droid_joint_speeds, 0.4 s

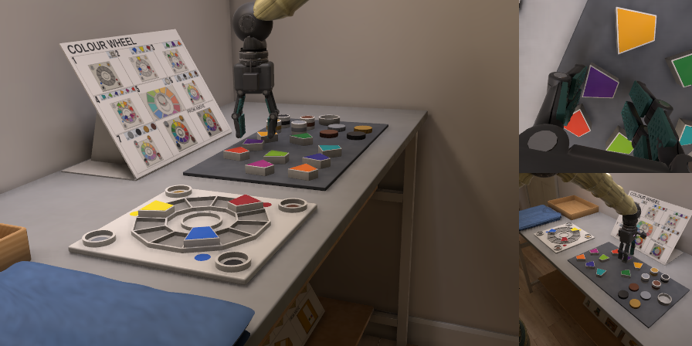R joints 129 34 19 87 -47 -54 85, 825 -412 55, 0 0 -100, -93 -38 0, 58. Torso joints 552. Camera 143 639 343, 52 -80 -30, -85 -53 -3

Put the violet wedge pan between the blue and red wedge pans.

[-0.03, -0.02, 0.01, -0.02, 0.01, 0.02, 0.00, 0.48, 0.000]
